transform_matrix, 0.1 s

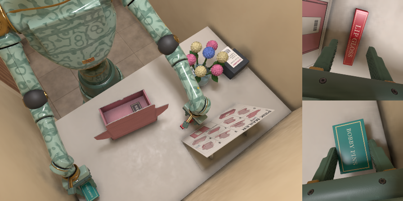R 677 -221 52, 55 10 -83, 18 -98 0, 54. L 573 356 54, 0 0 -100, -96 -28 0, 52. Base. Camera 786 55 1148, -33 13 -94, 41 91 -1
right matrix: 0.816 0.176 0.551 0.677 0.144 -0.984 0.102 -0.221 0.560 -0.004 -0.828 0.052; gripper: 0.054
left matrix: 0.278 -0.961 -0.002 0.573 -0.961 -0.278 -0.001 0.356 0.001 0.003 -1.000 0.054; gripper: 0.052
base: 0.000 0.000 0.000

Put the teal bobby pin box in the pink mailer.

right matrix: 0.815 0.177 0.552 0.676 0.144 -0.984 0.102 -0.220 0.562 -0.004 -0.827 0.053; gripper: 0.052
left matrix: 0.278 -0.961 -0.002 0.573 -0.961 -0.278 -0.001 0.356 0.000 0.003 -1.000 0.054
